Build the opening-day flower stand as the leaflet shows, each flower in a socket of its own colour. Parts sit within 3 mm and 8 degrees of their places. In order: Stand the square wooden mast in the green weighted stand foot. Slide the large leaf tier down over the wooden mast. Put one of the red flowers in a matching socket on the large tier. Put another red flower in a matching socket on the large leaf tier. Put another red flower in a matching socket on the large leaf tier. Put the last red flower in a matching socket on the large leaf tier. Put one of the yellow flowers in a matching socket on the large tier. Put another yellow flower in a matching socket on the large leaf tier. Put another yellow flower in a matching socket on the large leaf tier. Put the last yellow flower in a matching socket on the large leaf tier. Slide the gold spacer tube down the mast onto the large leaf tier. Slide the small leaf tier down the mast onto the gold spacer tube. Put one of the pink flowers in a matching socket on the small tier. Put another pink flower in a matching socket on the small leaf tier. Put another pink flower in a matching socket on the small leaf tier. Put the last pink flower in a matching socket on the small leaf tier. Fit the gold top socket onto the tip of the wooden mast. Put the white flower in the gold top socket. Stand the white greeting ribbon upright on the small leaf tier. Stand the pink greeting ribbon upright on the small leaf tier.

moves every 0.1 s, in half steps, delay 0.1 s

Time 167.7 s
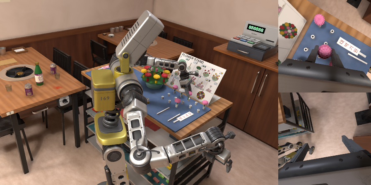C530 R598693451531591529568500427110e513666424 L606717640536591478448500415040e517667665

L428452573e425470541
L428454573500498500500
L431454575
L430454573
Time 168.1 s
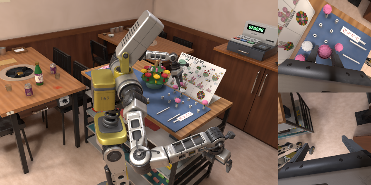C530 R598693451531591529568500427110e513666424 L591707656537591479449501414040e501660674

L428454573
L428454573500498500500
L431454575
L430454573500498502500
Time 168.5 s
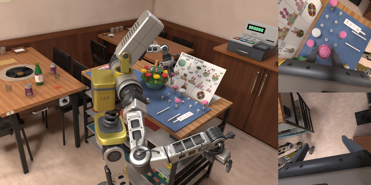C530 R598693451531591529568500427110e513666424 L576697671537590479450501414040e485655678

L430454573
L428454573500498500500
L428454573
L428452573500498500500
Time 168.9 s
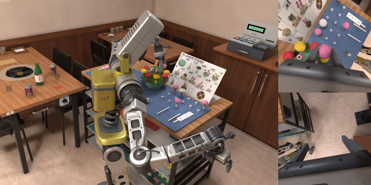C530 R598693451531591529568500427110e513666424 L560687687537591479451500413040e473651678

L430454573
L434460570500498500500
L439470565
L450494552
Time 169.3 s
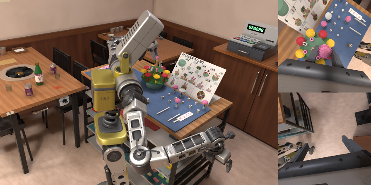C530 R598693451531591529568500427110e513666424 L546678702538590479452500413040e466648677

L467526536
L482542520
L493536508
L498522500
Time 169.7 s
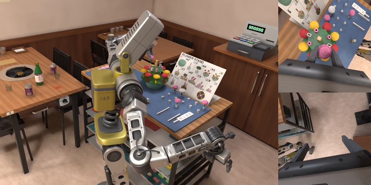C530 R598693451531591529568500427110e513666424 L539683709538590480452500412040e463647677

L500510500
L500502500500498500500
hold
hold
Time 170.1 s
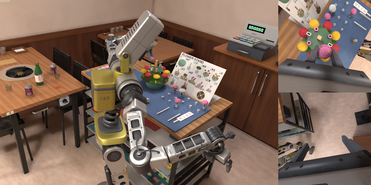C530 R598693451531591529568500427110e513666424 L539685709538590480452500412040e462647677

L500500500
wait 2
L500504502
L500510502
L500512502
L500510500
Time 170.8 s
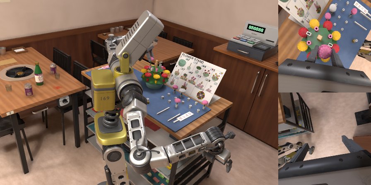C530 R598693451531591529568500427110e513666424 L540686709538590480452500412040e462647677

L500510500
L500514500
L498518500
L498522500
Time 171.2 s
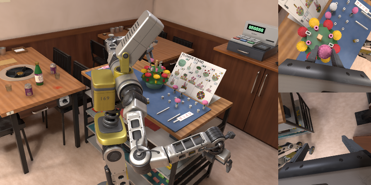C530 R598693451531591529568500427110e513666424 L540689709538590480452500412040e462647677

L500520500
L500516500
hold
hold
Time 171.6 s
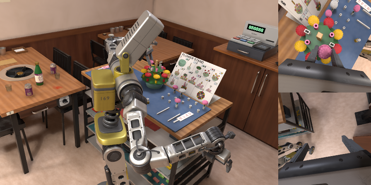C530 R598693451531591529568500427110e513666424 L539693709538590480452500412040e461647676

L500500500
hold
hold
L500500500500500500511
hold
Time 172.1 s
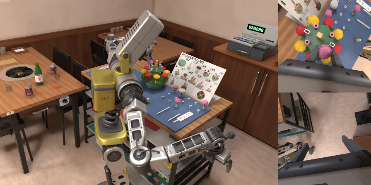C530 R598693451531591529568500427110e513666424 L539693709538590480452500412043e461647676

hold
hold
L500496500
L500486500
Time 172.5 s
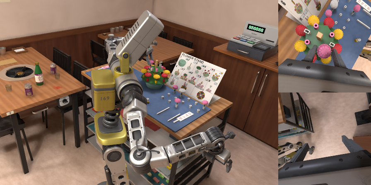C530 R598693451531591529568500427110e513666424 L539693709538590480452500412051e461647676

L500468500
L500448500
L507440494
L519442485500496500500
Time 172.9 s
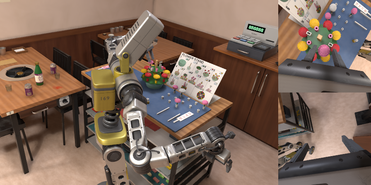C530 R598693451531591529568500427110e513666424 L539684709538590480453501412051e462647677

L537460471500492498504
L554490459499490496500
L568514448499486496500
L577528442500484498500
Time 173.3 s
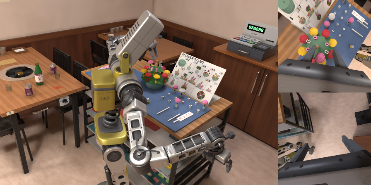C530 R597693451531591529568500427110e513666424 L548678702541590482458501409055e465647677

L581534439499484496500
L581534439499484496500
L579532441499484496500e542512505
L579532441499484496500e548512504
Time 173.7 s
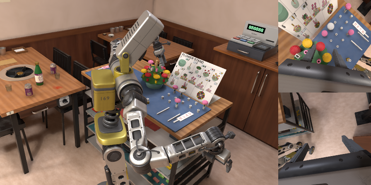C530 R598693451531591529568500427110e513666424 L565685689544589487469502405055e471650678

L579532440499484496500e553514500
L579534440499484496500
L581532439499484494500
L579534440499482496500
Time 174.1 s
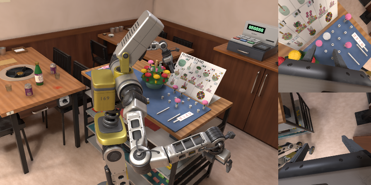C530 R598693451531591529568500427110e513666424 L582692677548588492481502402055e483653678

L579532441499482496500
L579534441499484496500
L579534440499484496500
L579532440501484496500
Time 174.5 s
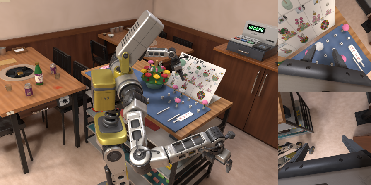C530 R598693451531591529568500427110e513666424 L599700664551586498493501400055e498658675

L579532441501484496500e578514464
L579532441499484496500
L579532441499482496500
L579532440501482496500
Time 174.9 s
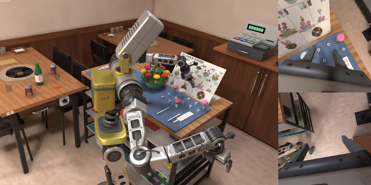C530 R598693451531591529568500427110e513666424 L616707651553585504505501400055e515662667

L577532440501484496500
L577530442499484494500
L570532448499486496500
L556534457502488498500
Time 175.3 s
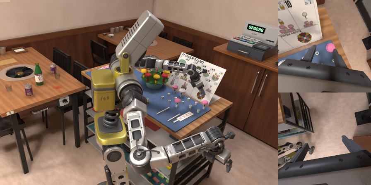C530 R598693451531591529568500427110e513666424 L633714638554583510518500402055e531666653

L537530473502492498500
L518526488500496498500
L506518499
hold
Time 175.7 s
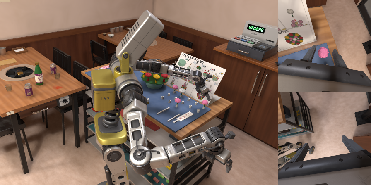C530 R598693451531591529568500427110e513666424 L640720633555583513523500403055e539669642

hold
hold
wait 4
L500510500
L498524498
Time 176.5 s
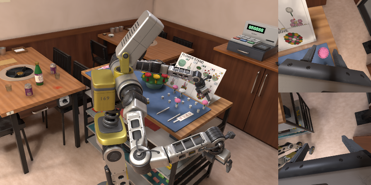C530 R598693451531591529568500427110e513666424 L640720633555583513522500403055e539669642

L498540498
L498548500
L500542500
L500528498
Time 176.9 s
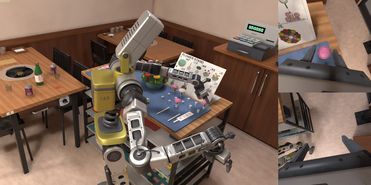C530 R598693451531591529568500427110e513666424 L639728633555583513523500403055e539672640

L500512498
hold
L500500502
L500500502500500500479
